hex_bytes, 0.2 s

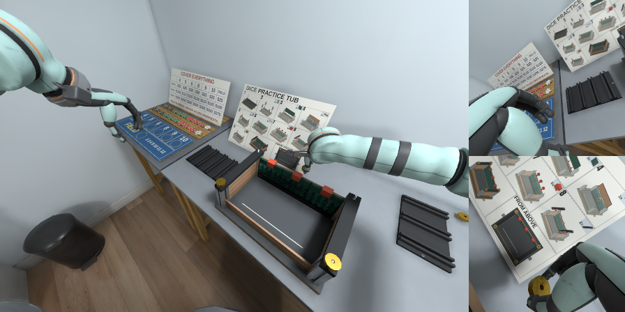R 250 423 398, 0 100 0, 43 0 90, 14, tips 13 21 104, 12 57 105, 5 38 53. L -256 197 318, 0 100 0, -20 0 -98, 40, tips 13 -13 105, 20 -65 106, 6 -66 106. Base. Camera 519, -2 67 74, 100 3 0

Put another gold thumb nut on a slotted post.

8CF7E776480A80C640FF68008008008008008008008008008008008008008008007F2800800800800800800800800800800800800
